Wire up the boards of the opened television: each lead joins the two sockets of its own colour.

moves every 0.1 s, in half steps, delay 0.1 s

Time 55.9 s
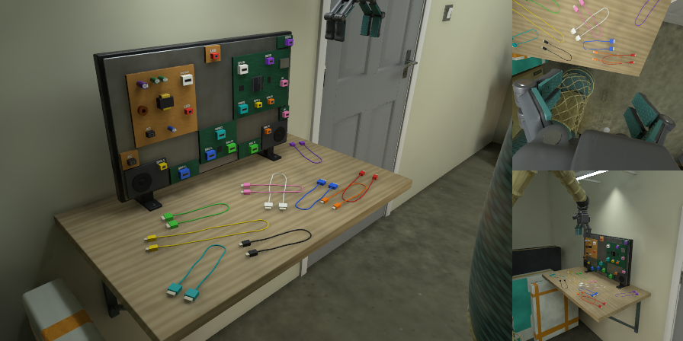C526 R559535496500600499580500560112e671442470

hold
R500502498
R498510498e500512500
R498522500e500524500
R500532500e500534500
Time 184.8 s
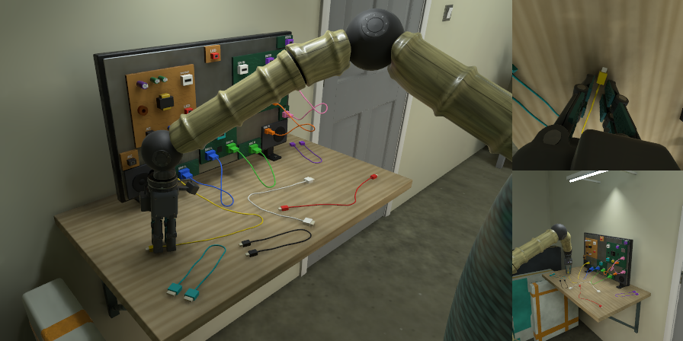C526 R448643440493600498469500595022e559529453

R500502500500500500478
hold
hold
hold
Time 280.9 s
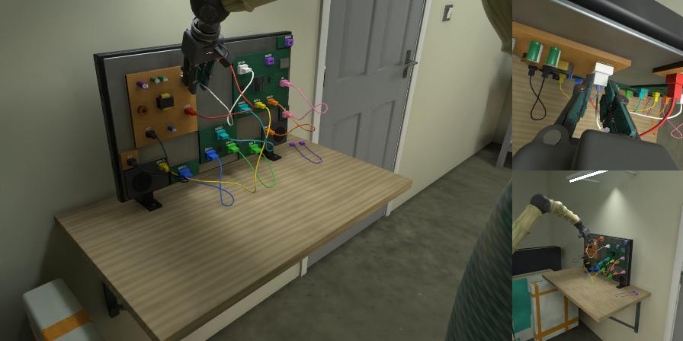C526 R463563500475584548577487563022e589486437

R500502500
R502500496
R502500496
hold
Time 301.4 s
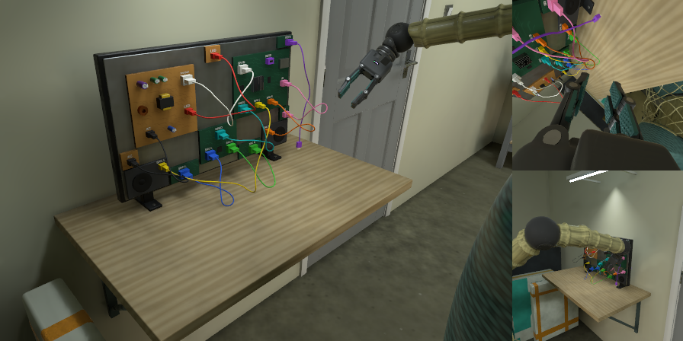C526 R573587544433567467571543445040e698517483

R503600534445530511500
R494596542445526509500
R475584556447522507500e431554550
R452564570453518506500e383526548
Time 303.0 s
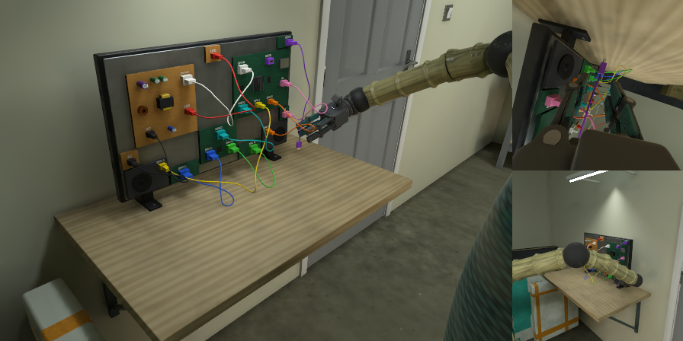C526 R545620562417535457547503412040e662544505

R486512495496500504500
R483516492
R483514490498500500500
R485510491
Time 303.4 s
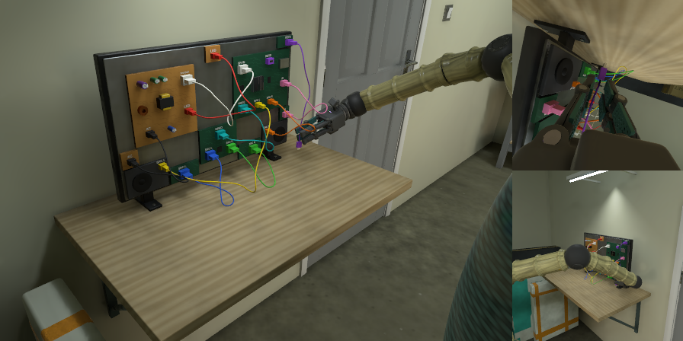C526 R542623561416533456547502412019e660547506

R489506493
hold
hold
R500498498500500500481
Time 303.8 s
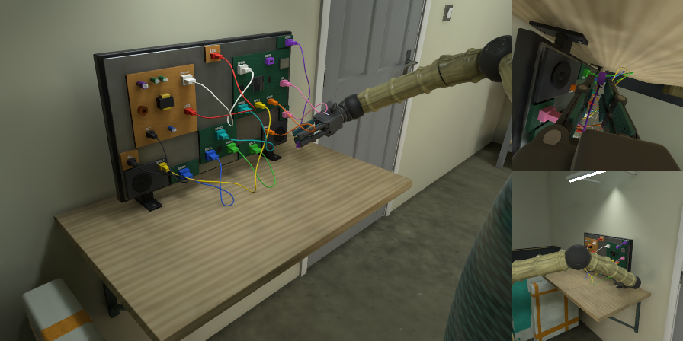C526 R540625560416533456547501412019e659547506

R498498498
hold
hold
hold
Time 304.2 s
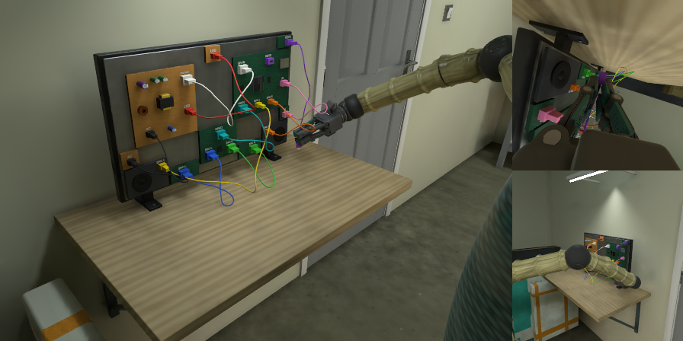C526 R540625560416533456547501412009e659547506

hold
R519490516
R543480534502500502500
R565464542505498506500
R575448541513496511500
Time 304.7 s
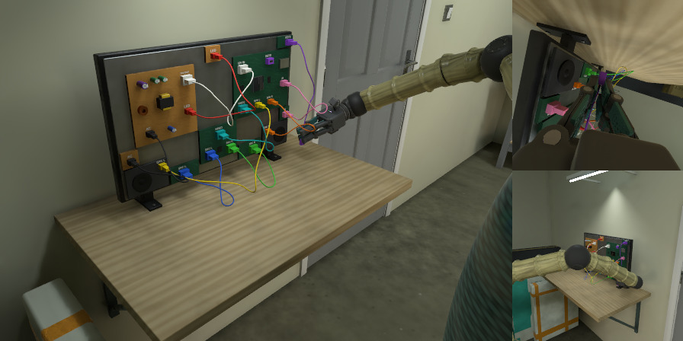C526 R545622563416532456547502412009e661547506

R566424524526492520500
R552402502539488532500
R524390478551486541500
R501388460556486545500
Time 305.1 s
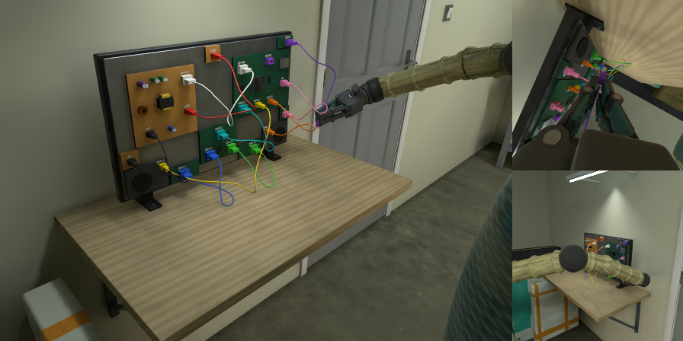C526 R559607569414528457549526417009e675545503

R488390449558488547500
R483390444562488548500
R473396437562492548500
R460406432560494545500
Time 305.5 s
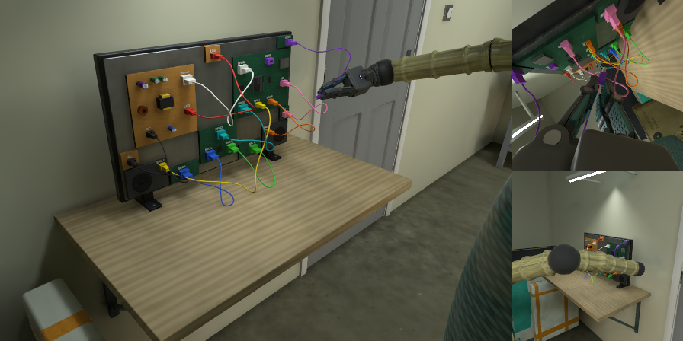C526 R558582559410516459538575445009e690542498

R440428429558496543500
R420452429553498539500
R405476438541500532500
R399492455530500523500
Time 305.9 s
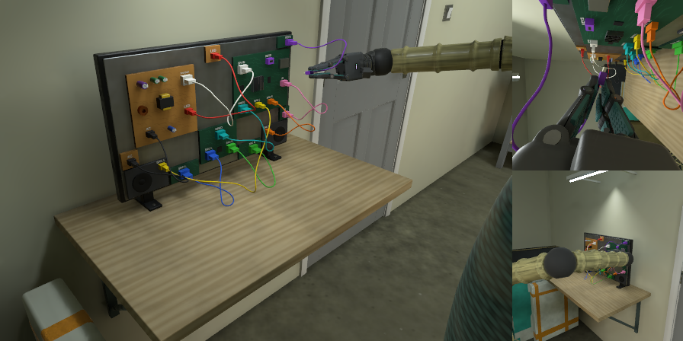C526 R545566544408505461511598486009e695545498

R414500491515500513500
R432504522
R453504536500502500500
R465504531
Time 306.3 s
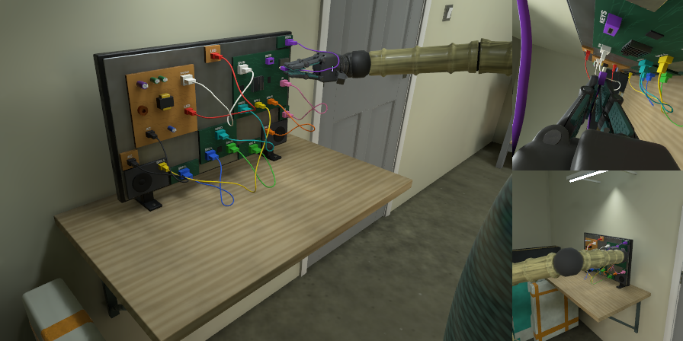C526 R527565542408500461500600500009e682547502

R483502515
R494500503
hold
hold
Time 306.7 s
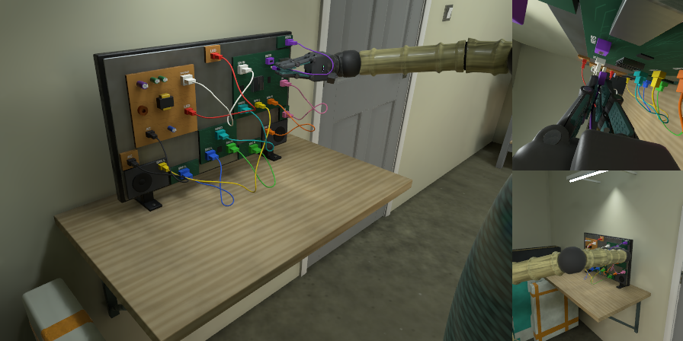C526 R522565546408500462500600500009e676547504

hold
hold
hold
R498498498
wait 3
R503490508
R504482518500500502500
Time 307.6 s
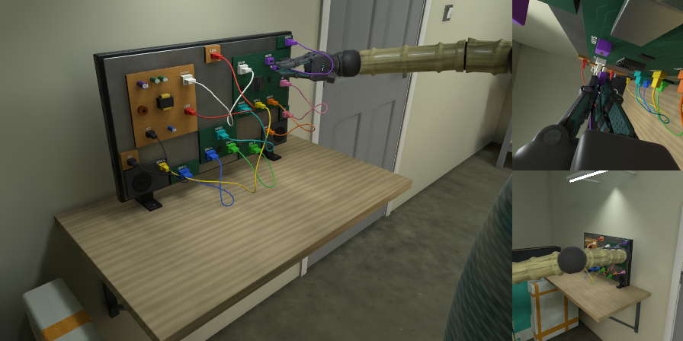C526 R522565546408500462500600500009e676547504

R503484516
R499492512
R497496508
R495498506
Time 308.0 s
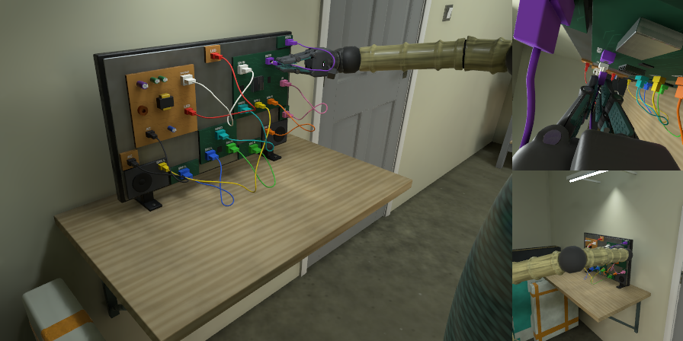C526 R523562549408499462499600500009e674546504

R494498503
R494498503
R494498505
R491498507
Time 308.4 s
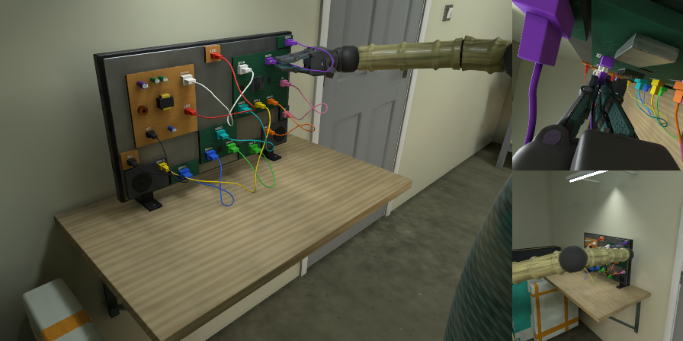C526 R522562551408499462499600500009e673546504

R487498511
R485498513
R483498515
R483498515
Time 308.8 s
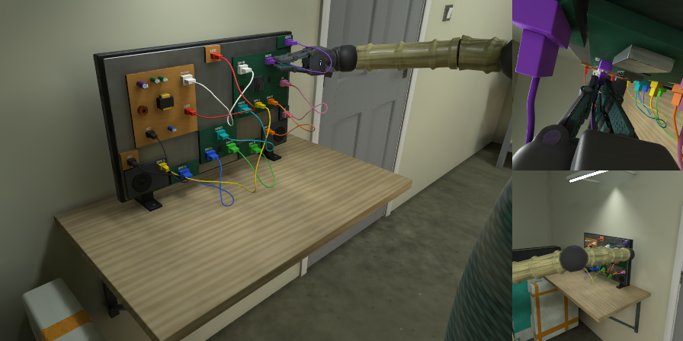C526 R521562552408500461500600500009e670546504

hold
hold
R491500507
R498500500
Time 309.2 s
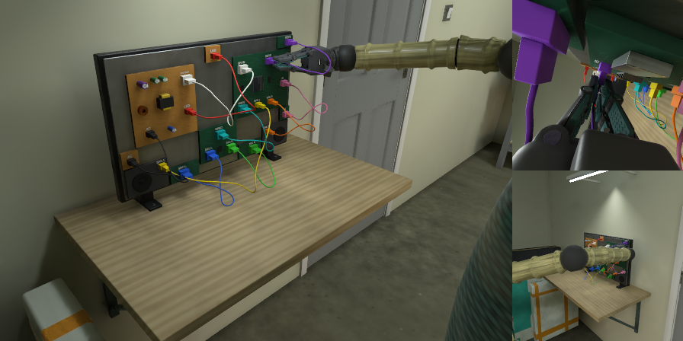C526 R521562553408500461500600500009e669546505

R500500496
R503498494
R503498492
hold
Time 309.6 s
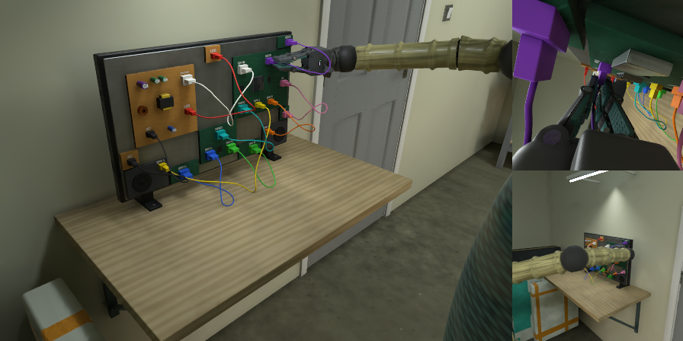C526 R521562552408499462499600500009e671546505

hold
R502498496
R498498498500498500511
hold
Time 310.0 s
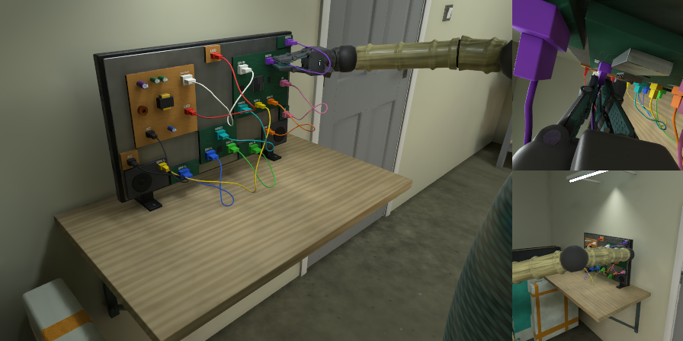C526 R521562552408499462499600500009e671546504

hold
hold
hold
hold
R512500505
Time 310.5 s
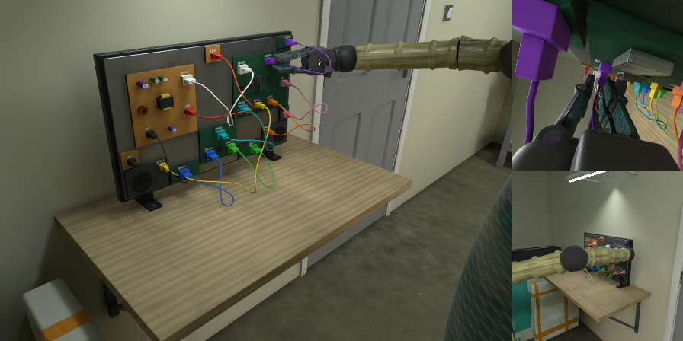C526 R521562552408499461499600500020e671546504

R527500512
R540500520
R550502526
R558508531
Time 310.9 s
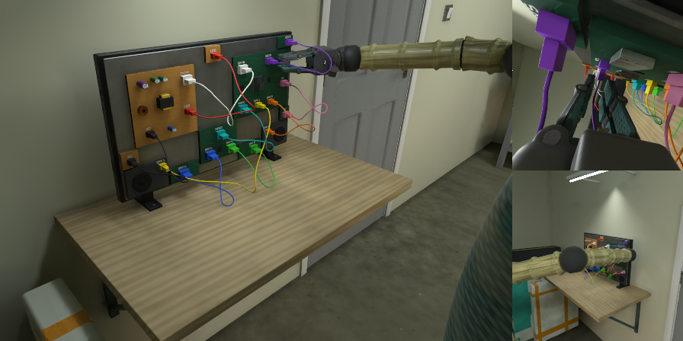C526 R526562555408499462499600500020e674547504

R564512532
R565512534
R567512536
R567510536
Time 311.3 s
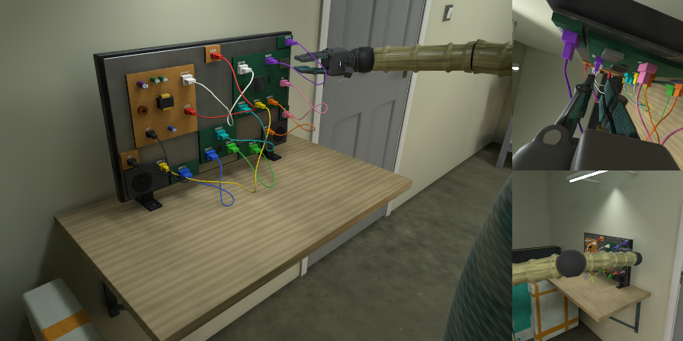C526 R540565562408499462499600500020e681549503

R569508536500500500510
R571504534e532518497
R574500530500500500533
R576496523
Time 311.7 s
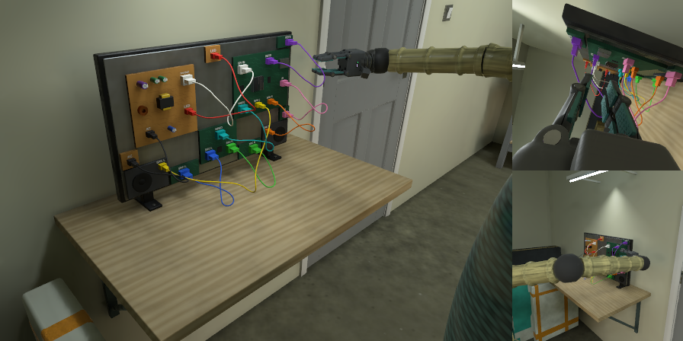C526 R556567570408499462499600500030e688552502

R581490513500500500540
R585484497500498500530
R588482486500498500540
R583480471502500500526
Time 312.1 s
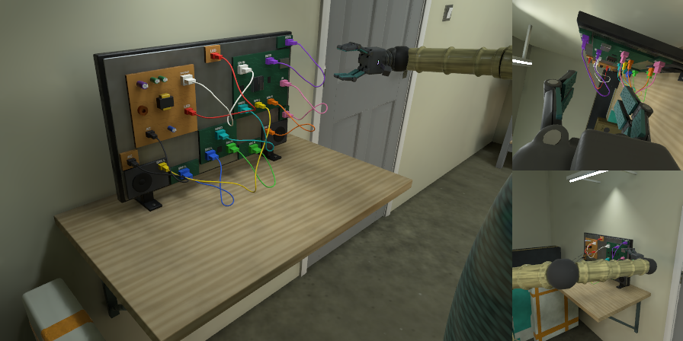C526 R574565573408499462499600500086e699554499

R574482462
R560484459
R545488464
R524494478
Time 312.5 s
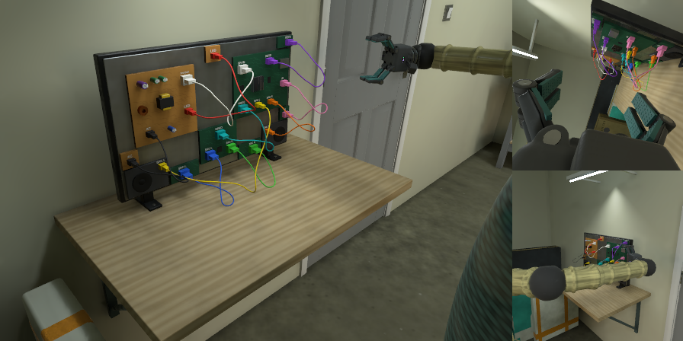C526 R591561566407499462499600500112e716556491

hold
hold
hold
hold
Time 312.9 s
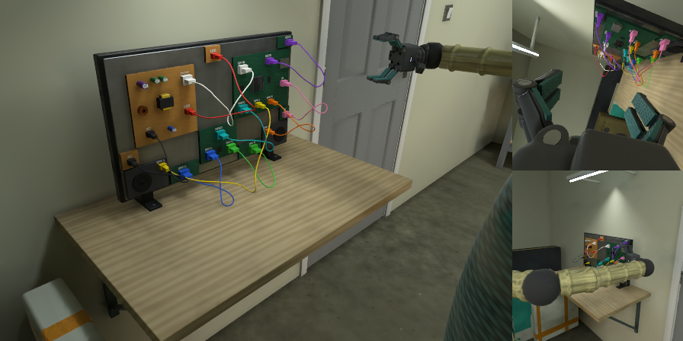C526 R594561564408499462499600500112e719557489

hold
hold
hold
hold
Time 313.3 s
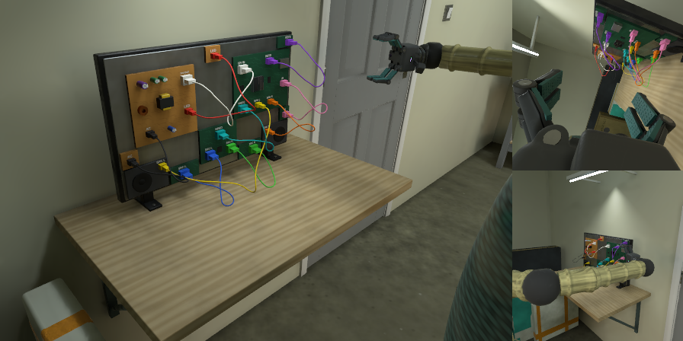C526 R594561564408499462499600500112e719557489

hold
hold
hold
hold
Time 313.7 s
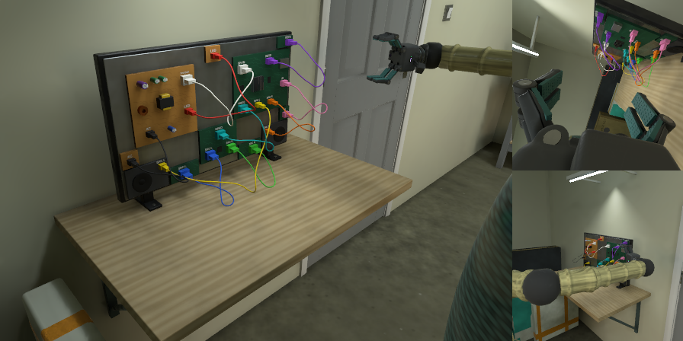C526 R594561564408499462499600500112e719557489

hold
hold
hold
hold
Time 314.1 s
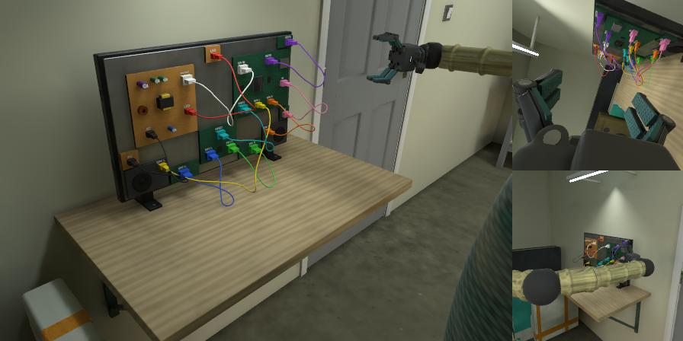C526 R594561564408499462499600500112e719557490

done
